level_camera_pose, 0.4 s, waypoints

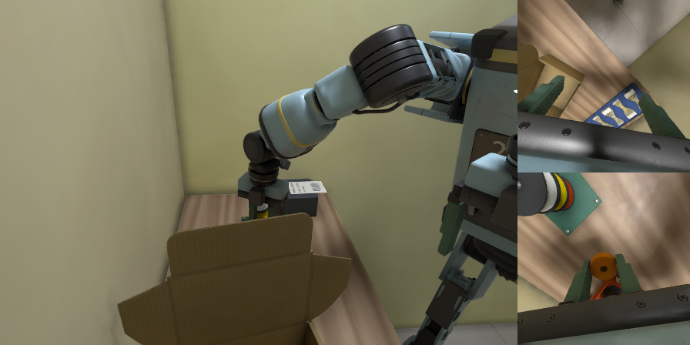R 11 486 679, -1 100 0, 91 1 -42, 35. L 271 265 280, 0 100 -1, 59 -1 -81, 110. Camera 602, 0 45 89, 100 -1 0
R503621420499600500591501458035 L568566320500600499559499419110

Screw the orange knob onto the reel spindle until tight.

R502608429499600500599501484000 L568567320501600499559499419110
